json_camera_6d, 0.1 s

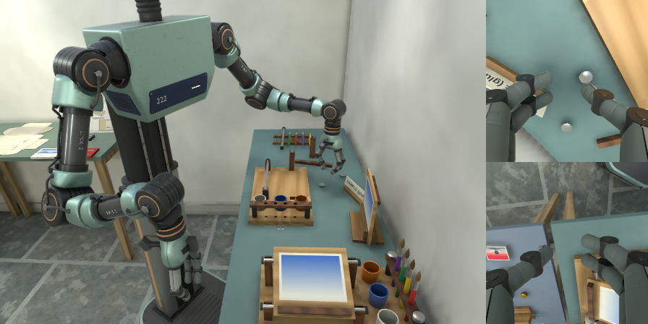R -119 273 716, 16 89 43, 17 -45 88, 29, tips 0 -24 146, 12 23 146, -12 23 146. L 339 24 1279, 3 90 43, -73 -27 63, 29, tips 0 24 145, 12 -23 147, -12 -23 147. Base. Camera 767, -6 -88 -48
{"right": {"position": [-0.119, 0.273, 0.716], "rotation": [-0.973, 0.070, 0.222, 0.167, -0.452, 0.876], "gripper": 0.029, "thumb": [0.000, -0.024, 0.146], "index": [0.012, 0.023, 0.146], "middle": [-0.012, 0.023, 0.146]}, "left": {"position": [0.339, 0.024, 1.279], "rotation": [-0.681, 0.338, -0.649, -0.731, -0.272, 0.626], "gripper": 0.029, "thumb": [0.000, 0.024, 0.145], "index": [0.012, -0.023, 0.147], "middle": [-0.012, -0.023, 0.147]}, "base": [0.000, 0.000, 0.000]}

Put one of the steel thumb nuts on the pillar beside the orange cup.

{"right": {"position": [-0.119, 0.273, 0.716], "rotation": [-0.973, 0.070, 0.222, 0.167, -0.453, 0.876], "gripper": 0.029, "thumb": [0.000, -0.024, 0.145], "index": [0.012, 0.023, 0.146], "middle": [-0.012, 0.023, 0.146]}, "left": {"position": [0.373, 0.005, 1.315], "rotation": [-0.490, 0.409, -0.770, -0.871, -0.185, 0.455], "gripper": 0.030, "thumb": [0.000, 0.024, 0.145], "index": [0.012, -0.023, 0.147], "middle": [-0.012, -0.023, 0.147]}, "base": [0.000, 0.000, 0.000]}
